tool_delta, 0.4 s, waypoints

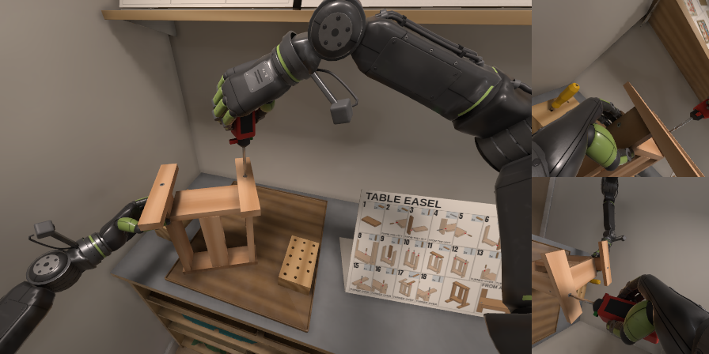R -47 174 407, -24 71 66, -90 8 -42, 35, tips 18 20 124, 20 70 125, 4 70 125, -12 70 121, -28 68 109. L -242 387 362, 98 0 21, 21 2 -98, 53, tips 15 -14 124, 21 -82 125, 4 -82 126, -12 -82 122, -27 -77 109. Base. Head -13 38. Camera 640, 0 61 79, 100 0 0

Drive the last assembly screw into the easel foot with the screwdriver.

R495499496492500493485t510551474i500477493m500489497r500492498l501498500 L499500500501500500485t503448480i500531492m500518496r500507500l500500500 B500500500
